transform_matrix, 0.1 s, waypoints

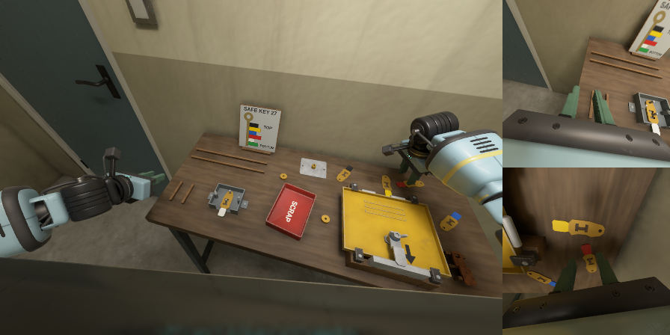R 569 -481 904, 4 -26 -97, 99 14 0, 37. L 473 323 949, 78 -15 -60, -19 -98 -1, 26. Base. Camera 116 6 1421, 66 5 -75, 7 -100 0
right matrix: -0.134 0.990 0.036 0.569 0.956 0.139 -0.257 -0.481 -0.260 0.000 -0.966 0.904; gripper: 0.037
left matrix: 0.591 -0.190 0.784 0.473 -0.119 -0.982 -0.148 0.323 0.798 -0.006 -0.603 0.949; gripper: 0.026
base: 0.000 0.000 0.000

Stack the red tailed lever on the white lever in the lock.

right matrix: -0.134 0.990 0.037 0.571 0.956 0.139 -0.258 -0.486 -0.261 0.001 -0.965 0.885; gripper: 0.033
left matrix: 0.589 -0.196 0.784 0.473 -0.123 -0.981 -0.153 0.323 0.799 -0.007 -0.602 0.948
